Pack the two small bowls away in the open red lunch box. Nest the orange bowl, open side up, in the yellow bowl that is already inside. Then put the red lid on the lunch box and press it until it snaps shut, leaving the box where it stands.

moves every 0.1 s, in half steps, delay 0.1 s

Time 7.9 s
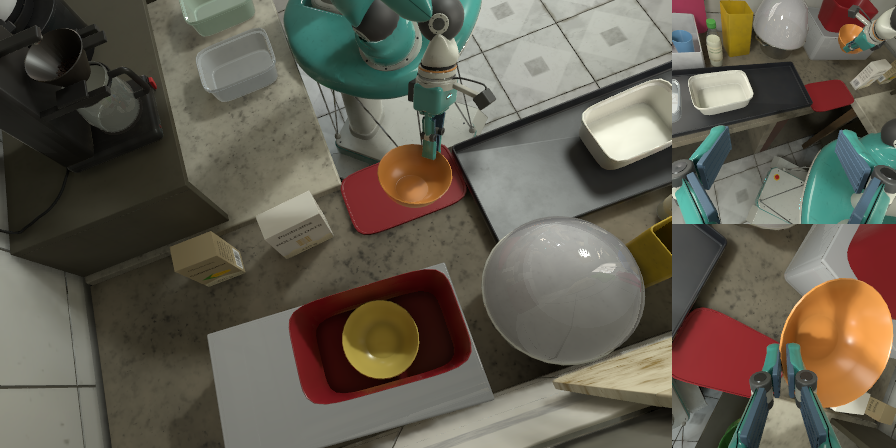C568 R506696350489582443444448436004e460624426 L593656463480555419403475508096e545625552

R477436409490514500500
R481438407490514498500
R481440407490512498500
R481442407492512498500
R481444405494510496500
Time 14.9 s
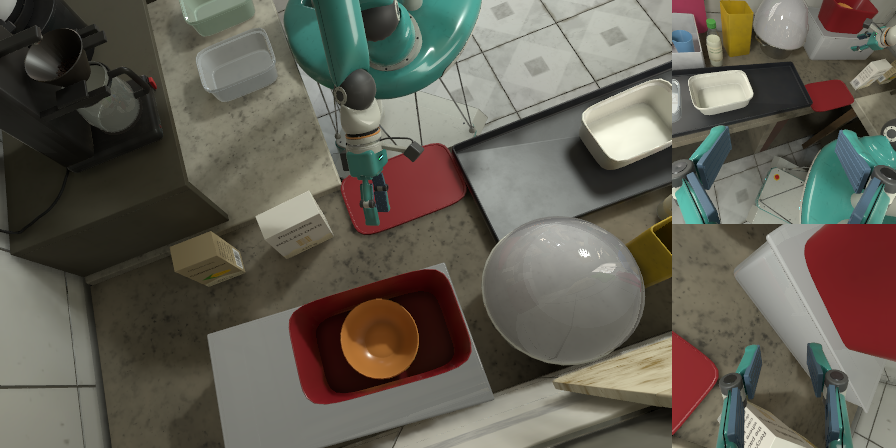C568 R480710329509572431469436430045e470622424 L593656463480555419403475508096e545625552

R481536525498480496500
R467554539496470494500
R456560555494464490500
R454554565490464488500
R458550573490464488500
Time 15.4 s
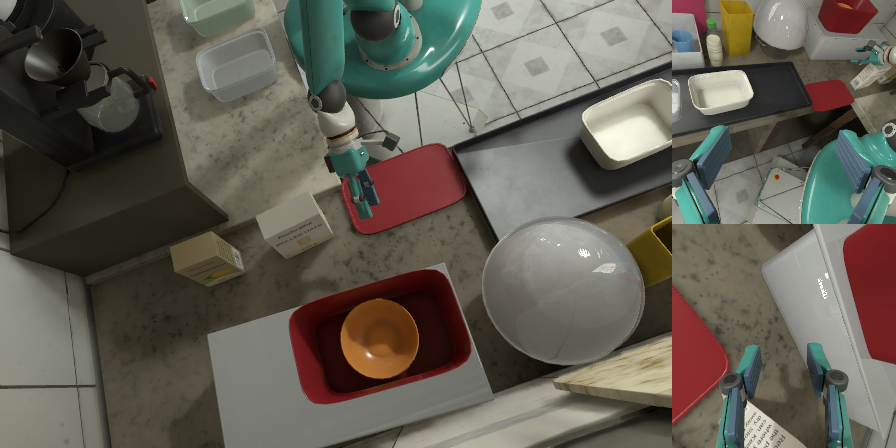C568 R474721337527569432481435426045e471624418 L593656463480555419403475508096e545625552

R461550577492464488500
R469552581494462490500
R479556587494462490500
R487558592494462490500
R495560592492462490500
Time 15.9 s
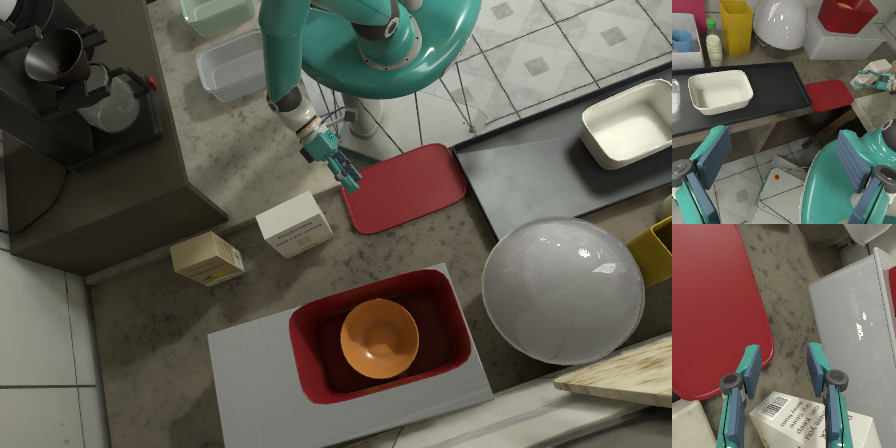C568 R464737361558558443501430429045e451636402 L593656463480555419403475508096e545625551

R507562590488464492500
R521566587484466491500
R541566577480472493500
R558562564476478495500
R561550546478484497500 L500498500
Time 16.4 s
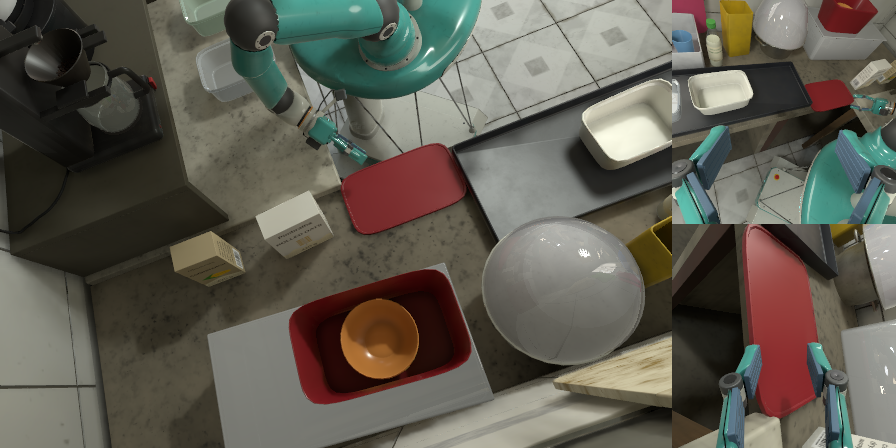C568 R470754384577545455514420442045e427659396 L592656463480555419403475508096e545625552

R553534530482492499500
R536518515490496502500
R514506504496498502500
hold
hold
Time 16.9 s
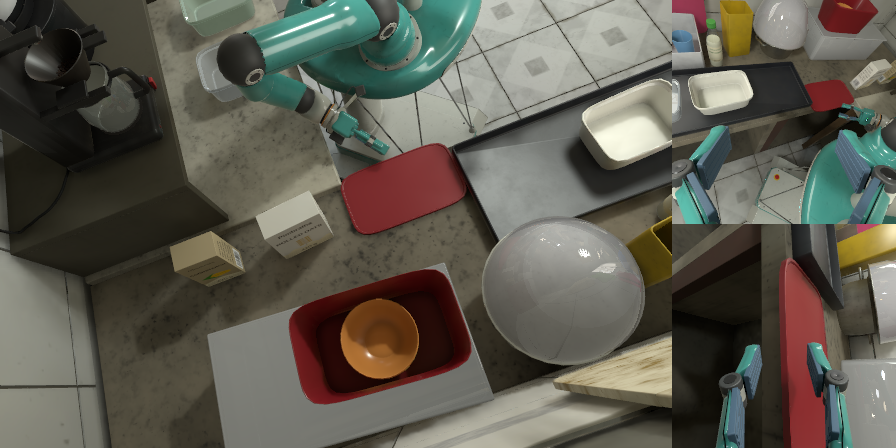C568 R480760389580540454516413453045e422670394 L592656463480555419403475508096e545624552

hold
R504510490
R511520478
R513518470
R511510470
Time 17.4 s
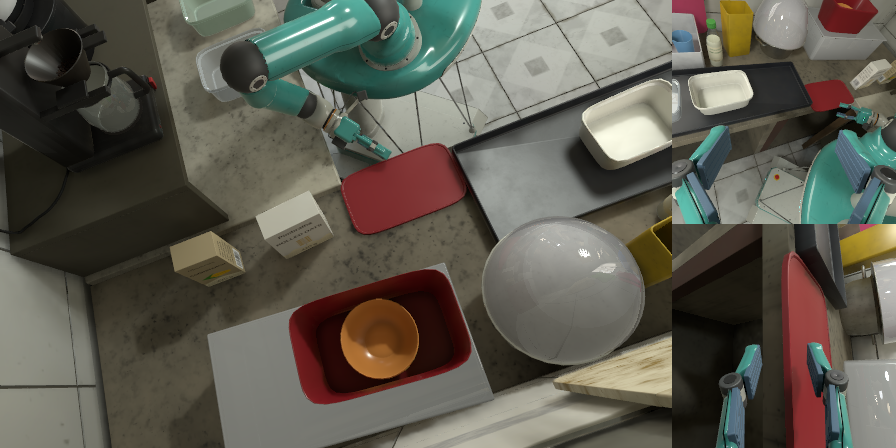C568 R481763386580540454516413453045e423672391 L592656463480555419403475508096e545625552

R509504472
R507500476
R505498484
hold
hold
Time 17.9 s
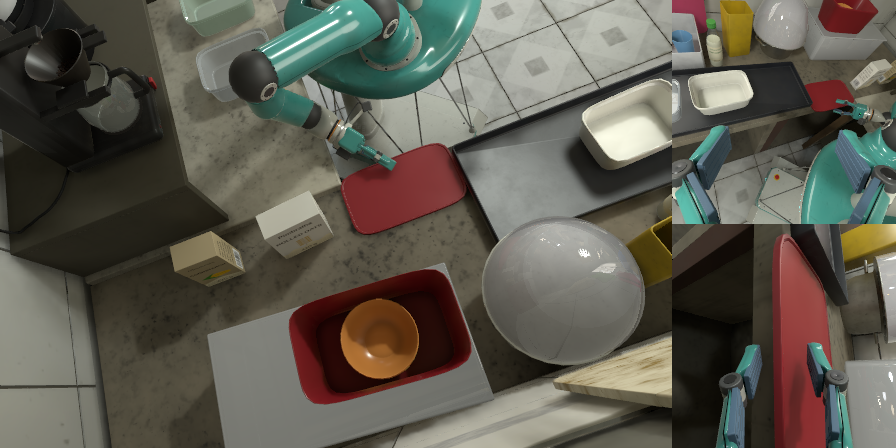C568 R483765380580540455516413453045e427673386 L592656463480555419403475508096e545624552

hold
R500498500500500500460
R500498500500500500460
R500498500500500500460
hold
R498498500500500500461
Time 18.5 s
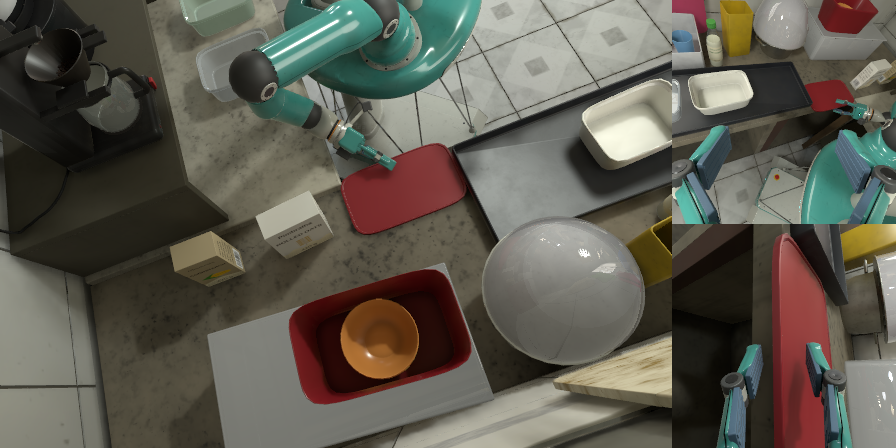C568 R483765380580540454516413453038e428673386 L592656463480555419403475508096e545625552

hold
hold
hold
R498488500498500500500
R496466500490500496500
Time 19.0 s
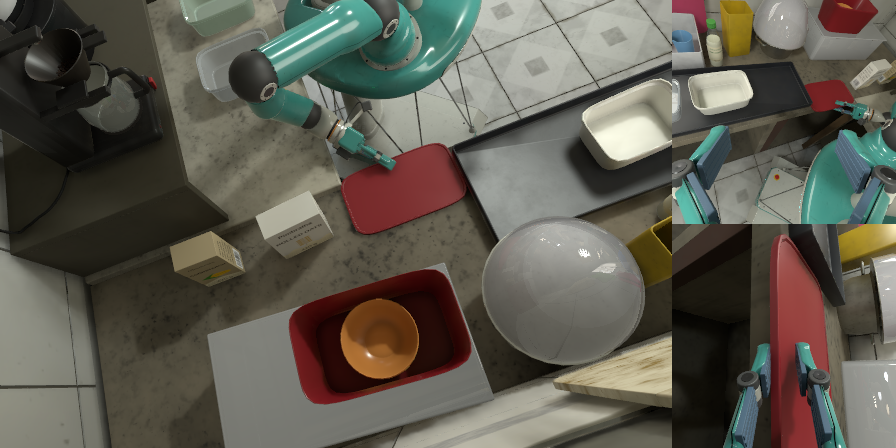C568 R483764380580538454516412454022e427673386 L592656463480555419403475508096e545624552

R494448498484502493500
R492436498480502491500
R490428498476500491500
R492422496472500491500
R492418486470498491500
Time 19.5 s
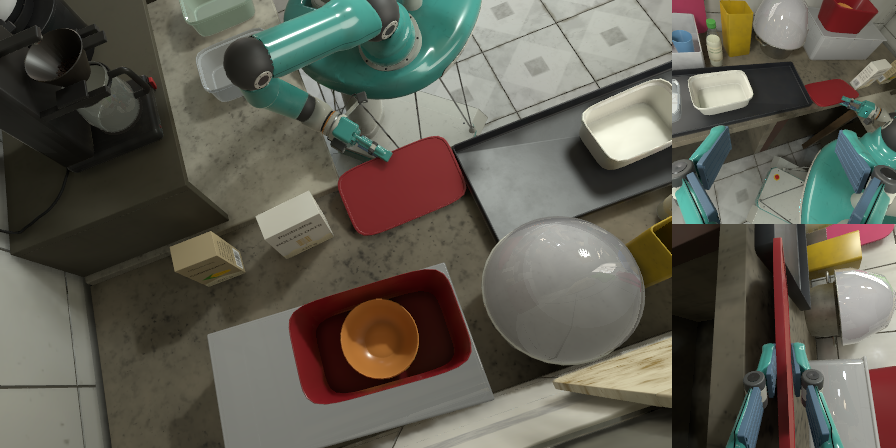C568 R482748380582522448509404474013e427665392 L592656463480555419403475508096e545625552

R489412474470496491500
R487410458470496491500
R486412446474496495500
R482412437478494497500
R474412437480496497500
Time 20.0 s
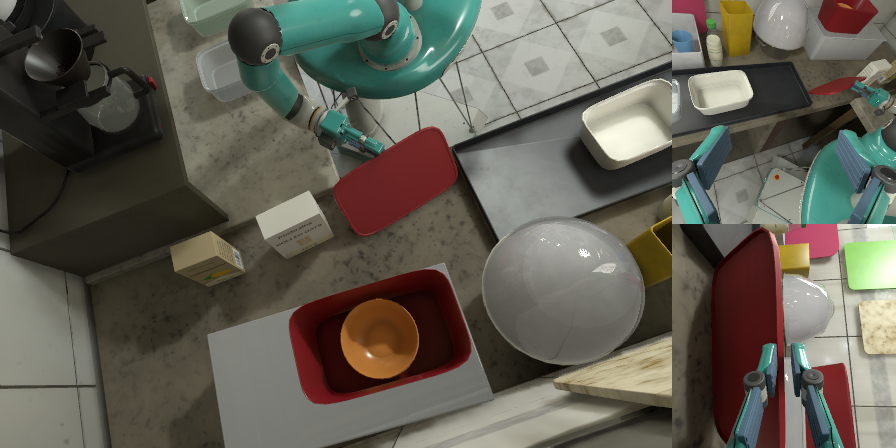C568 R478726370585505447505400498013e439650394 L592656463480555419403475508096e545624552

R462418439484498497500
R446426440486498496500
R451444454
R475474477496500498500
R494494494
